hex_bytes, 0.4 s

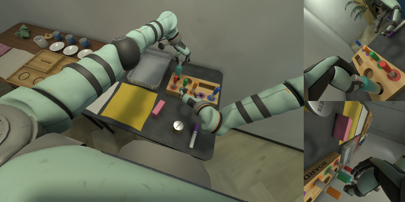R 173 485 318, 35 46 82, -92 -1 40, 30, tips 13 18 104, 17 60 105, 4 60 105. L 146 466 496, 0 100 0, -95 0 31, 13, tips 13 -25 105, 17 -50 106, 4 -51 105. Base. Head 17 57. Camera 638, -1 87 50, 100 2 0

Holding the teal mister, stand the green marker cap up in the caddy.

8CA6EE73581FB4980FA11800800800800800800800800800800800800800800800FFB800800800800800800800800800800800800800800
